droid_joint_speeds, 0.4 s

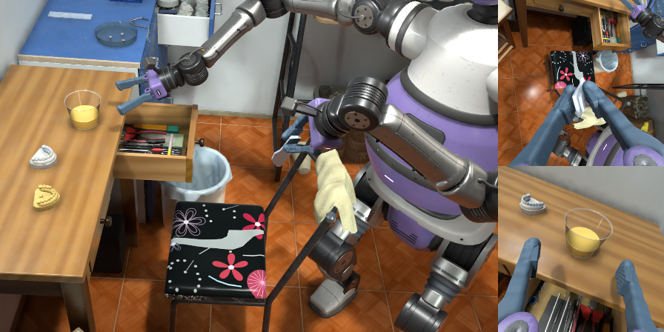R joints 2 77 -25 88 -5 -34 -83, 528 -688 207, 77 -51 -38, -56 -83 -1, 100. L joints 79 1 -47 68 -99 91 30, 551 -88 447, -1 -62 -78, -51 -67 54, 6. Torso joints 205. Camera 1267 426 1155, -57 -49 -67, -70 71 8

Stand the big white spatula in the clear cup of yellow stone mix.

[0.02, -0.02, 0.00, -0.04, 0.01, -0.01, -0.03, 0.00, 0.00, 0.00, 0.00, 0.00, 0.00, 0.00, 0.00, 1.00, 0.000]
